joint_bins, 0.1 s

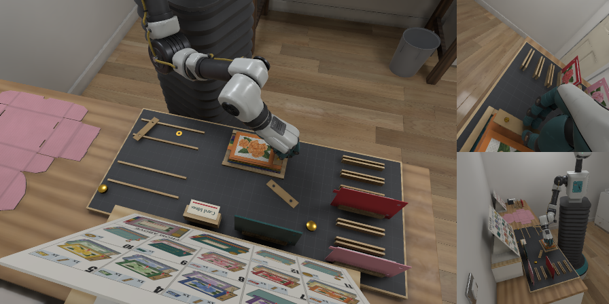R joints 15 12 98 27 -76 -19, 518 -246 76, 2 4 -100, 92 38 4, 6, tips 16 36 124, 23 55 124, 6 59 125, -10 42 58, -22 41 52. Torso joints 428. Base. Camera 696 -639 725, -37 39 -85, 75 66 -3

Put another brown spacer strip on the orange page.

127 128 128 127 130 127 0 128 128 128 128 128 128 128 128 128 128 128 128 128 128 128 128 128 128 128
